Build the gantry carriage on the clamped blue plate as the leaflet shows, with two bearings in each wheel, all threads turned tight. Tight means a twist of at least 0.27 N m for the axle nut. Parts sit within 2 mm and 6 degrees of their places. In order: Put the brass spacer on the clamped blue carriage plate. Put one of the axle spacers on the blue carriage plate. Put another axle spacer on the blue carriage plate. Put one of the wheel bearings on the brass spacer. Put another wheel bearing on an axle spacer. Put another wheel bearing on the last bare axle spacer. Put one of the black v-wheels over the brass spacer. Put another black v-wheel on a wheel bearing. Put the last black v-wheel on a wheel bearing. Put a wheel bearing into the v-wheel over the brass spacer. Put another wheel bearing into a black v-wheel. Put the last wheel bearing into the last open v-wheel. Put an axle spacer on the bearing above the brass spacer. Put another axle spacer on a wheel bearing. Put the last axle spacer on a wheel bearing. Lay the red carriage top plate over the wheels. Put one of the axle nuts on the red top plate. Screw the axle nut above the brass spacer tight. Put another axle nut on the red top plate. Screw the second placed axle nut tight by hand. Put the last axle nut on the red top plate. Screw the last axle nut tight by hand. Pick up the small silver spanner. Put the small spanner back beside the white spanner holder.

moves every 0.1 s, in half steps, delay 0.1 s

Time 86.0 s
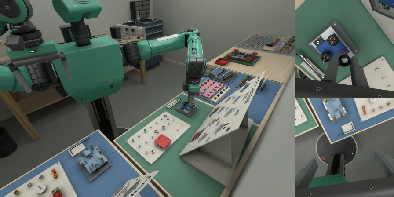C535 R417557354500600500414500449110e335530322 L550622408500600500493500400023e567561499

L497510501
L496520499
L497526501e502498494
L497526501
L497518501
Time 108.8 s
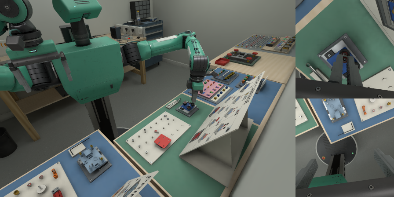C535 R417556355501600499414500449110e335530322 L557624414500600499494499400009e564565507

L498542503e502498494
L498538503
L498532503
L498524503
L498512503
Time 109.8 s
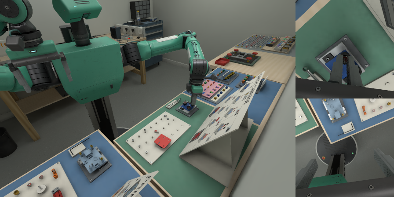C535 R417557354500600500414500449110e335530322 L556628414500600499494499400009e565565507

hold
L498492503
L497476501
L490464493500502500500
L476464486500506500500
L452474467500512500500
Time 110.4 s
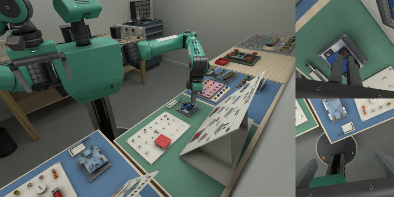C535 R417557354500600500414500449110e335530322 L555623414500600499492499400009e565564507

L430488449500516500500e515454425
L417496438500518500500e517450409
L412496434500520500500e513456397
L409498435500522500500e507458391
L409500435500524500500
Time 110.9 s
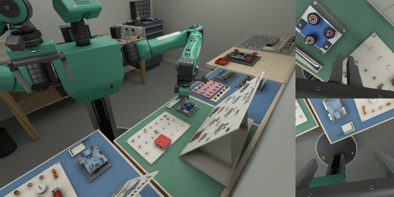C535 R417557354500600500414500449110e335530322 L536621398500600500476500403009e568554487

L411500436499524502500
L411500436499524502500
L412506437499524502500e480476384
L414516438497522501500e475482388
L430528449497518501500e475500402
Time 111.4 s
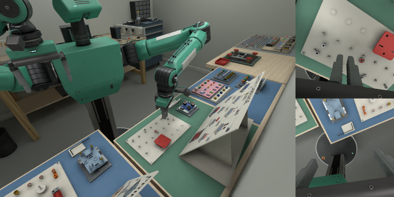C535 R417557354500600499414500449110e335530322 L512622381500600500455500411009e566545456

L450538463499516502500e481512426
L472536481499512502500
L489526495500508500500
L499512502
hold
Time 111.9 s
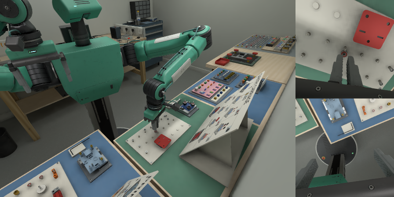C535 R417557354500600500414500449110e335530322 L502631374500600500445500417009e561547438

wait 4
L501500503
hold
hold
L501498503
hold
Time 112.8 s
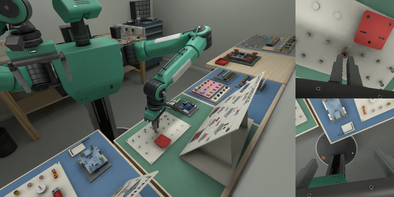C535 R417557354500600500414500449110e335530322 L503631374500600500445500417009e562547439

L499498502498502499513
L499502502
L499506502500500500500
L499512502
L499518502
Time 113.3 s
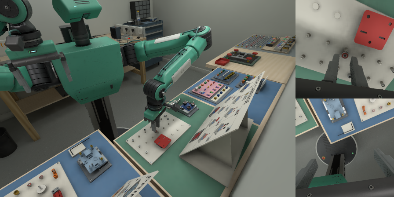C535 R417557354500600500414500449110e335530322 L503632374501600500444500417022e562547439

L499520502
L499518502
L501512503
hold
hold
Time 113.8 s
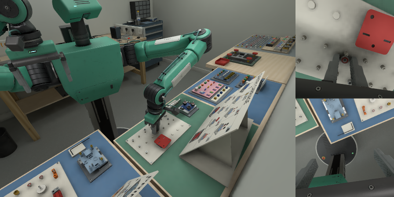C535 R417557354500600500414500449110e335530322 L503637374500600500444500417022e562550437

hold
L499498502500500500478
hold
hold
hold
L499490502
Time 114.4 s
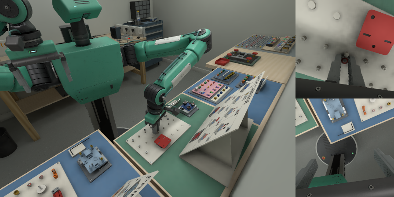C535 R417557354500600500414500449110e335530322 L503637374500600500444500417014e562550437

L499478502
L505460506
L515442513
L533438526e511478554
L555448543e517484580
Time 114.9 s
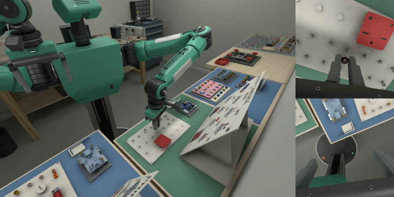C535 R417557354501600500414500449110e335530322 L504629375501600500444500417014e563547442

L572464555e522500598
L582480561e523516608
L586490562e516524606
L586494562e512532606
L585498564e504532603
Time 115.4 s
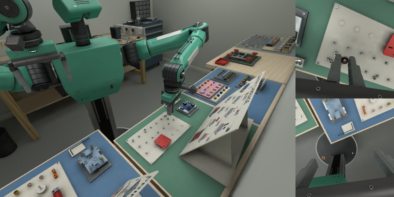C535 R417557354500600500414500449110e335530322 L526620391500600499444499417014e569550475

L585500564e499536599
L578498559e494534586
L567502551
L550506537
L527510521
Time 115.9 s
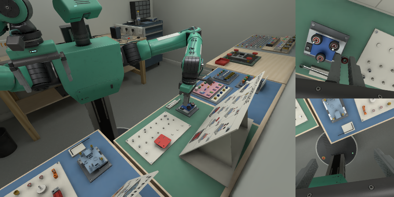C535 R417557355500600500414500449110e335530322 L545620405499600499444499417014e567558495

L510510510
hold
hold
hold
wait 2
L496496499
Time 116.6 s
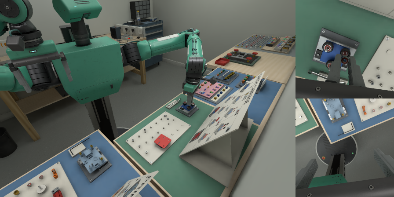C535 R417557354500600500414500449110e335530322 L549622408500600500444500417014e567560499

hold
L497498501
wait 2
L499502502
L499506502
L497508501
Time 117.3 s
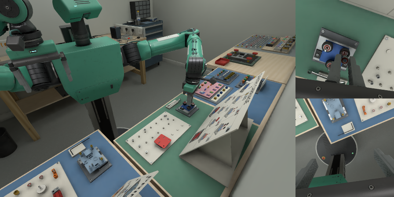C535 R417557354500600500414500449110e335530322 L549623408500600500444500417014e567561499

L497508501
L499508502
L499510502
hold
L497508501
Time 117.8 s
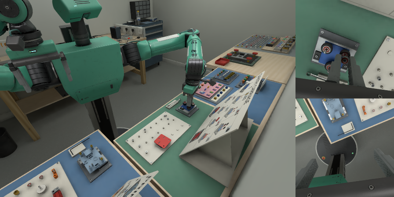C535 R417557354501600499414500449110e335530322 L549624408500600499444499417014e567561499

L497508501500500500500
hold
L497508501500500500510
L497508501500500500506
hold
hold
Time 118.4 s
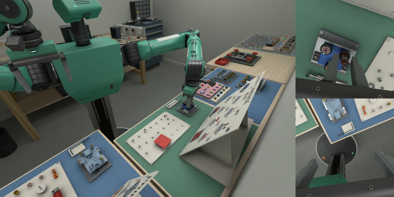C535 R417557354500600500414500449110e335530322 L549626407500600500444500417020e567561498

hold
L499490502
L499486502
L497484501
L497486501
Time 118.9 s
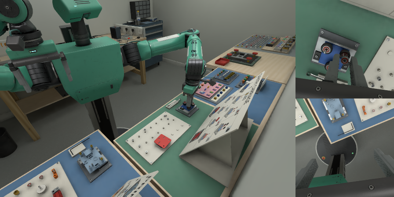C535 R417557354500600500414500449110e335530322 L549624408500600499444500417020e567561499

L497490501
hold
L499498502
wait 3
L497498501500500500489
hold
